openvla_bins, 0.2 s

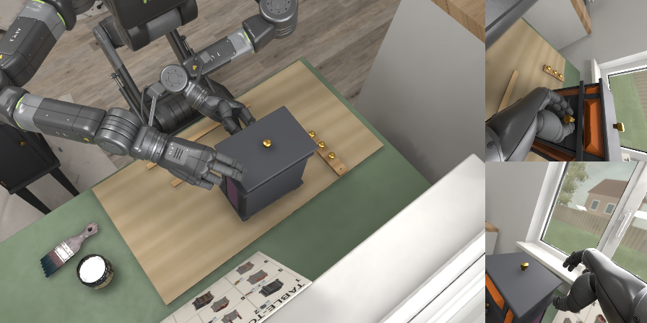R -34 15 877, 60 33 73, 71 19 -67, 60, tips 15 9 125, 24 84 125, 7 84 126, -10 40 66, -22 39 59. L 9 -63 1043, 46 81 -36, -73 12 -67, 11, tips 15 -33 124, 24 -60 125, 6 -59 125, -10 -43 56, -22 -42 51. Base. Camera 1887, 1 -43 -90

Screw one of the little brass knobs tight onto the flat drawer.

128 128 128 128 128 128 160 128 128 128 128 128 128 128 128 128 128 128 128 128 128 128 128 128 128 90 76 152 34 128 132 129 129 126 129 128 126 129 128 128 128 128 128 128 128 128 128
